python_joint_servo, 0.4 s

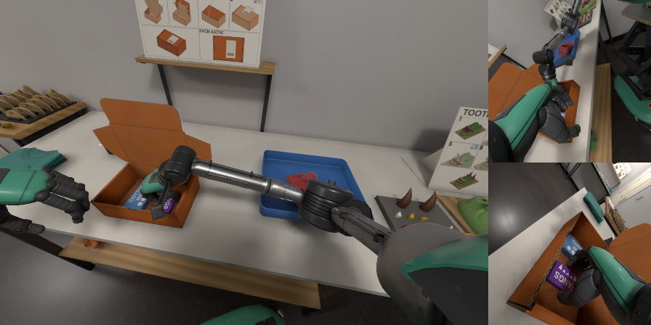R joints 61 15 -66 95 42 -66 -1, 500 105 28, 18 -8 -98, 41 91 0, 56, tips 15 11 124, 21 82 126, 4 82 126, -12 84 122, -27 85 109. L joints 25 61 2 122 102 -94 -40, 385 247 174, 0 0 -100, -17 99 0, 42, tips 15 -19 124, 21 -75 125, 4 -75 125, -13 -76 121, -27 -77 110. Torso joints 217. Base. Head -17 35. Camera 152 -26 472, 69 -24 -68, -29 -96 5
right.servo_j([1.061, 0.262, -1.148, 1.662, 0.733, -1.160, -0.012])
right.gripper.move(0.056)
right.move_thumb(0.015, 0.011, 0.124)
right.move_index(0.021, 0.082, 0.126)
right.move_middle(0.004, 0.082, 0.126)
right.move_ring(-0.012, 0.084, 0.122)
right.move_little(-0.027, 0.085, 0.109)
left.servo_j([0.445, 1.071, 0.037, 2.130, 1.778, -1.634, -0.707])
left.gripper.move(0.042)
left.move_thumb(0.015, -0.019, 0.124)
left.move_index(0.021, -0.075, 0.125)
left.move_middle(0.004, -0.075, 0.125)
left.move_ring(-0.013, -0.076, 0.121)
left.move_little(-0.027, -0.077, 0.110)
torso.move(0.217)
base.move(0.000, 0.000, 0.000)
head.move(-0.298, 0.602)

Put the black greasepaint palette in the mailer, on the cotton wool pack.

right.servo_j([1.184, 0.263, -1.084, 1.786, 0.831, -1.340, 0.059])
right.move_thumb(0.015, 0.011, 0.125)
left.servo_j([0.444, 1.071, 0.038, 2.131, 1.778, -1.634, -0.706])
left.move_little(-0.027, -0.078, 0.110)
head.move(-0.297, 0.603)
